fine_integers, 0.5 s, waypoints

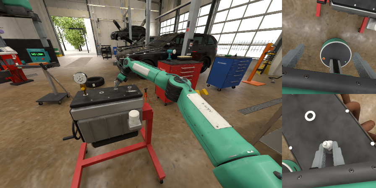R 848 -60 43, 23 52 -82, 91 -41 -1, 16. L 615 237 336, 0 0 -100, 0 -100 0, 110. Camera 144 -28 336, 84 -28 -47, -32 -95 0
84784,-6049,4313,-22843,-14793,-7072,1558,61504,23666,33609,31408,-7,-34,11000

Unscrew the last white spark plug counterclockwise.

84846,-6443,4384,-22001,-15668,-6854,3506,61438,23539,33636,31428,-2,-35,11000
